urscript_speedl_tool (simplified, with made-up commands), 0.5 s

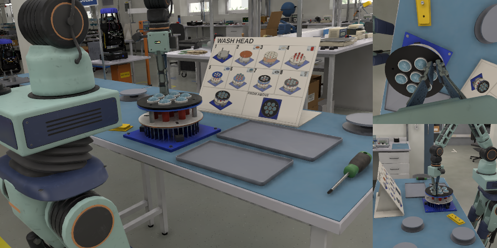R -86 237 1158, 0 100 0, 10 0 99, 9. Base. Camera 371, -2 30 95, 100 6 0

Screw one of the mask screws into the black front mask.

speedl(in_tool([0.000, 0.000, 0.000, 0.01, 0.00, 2.20]), a=5)
rq_move(255)
set_base([0.000, 0.000, 0.000])
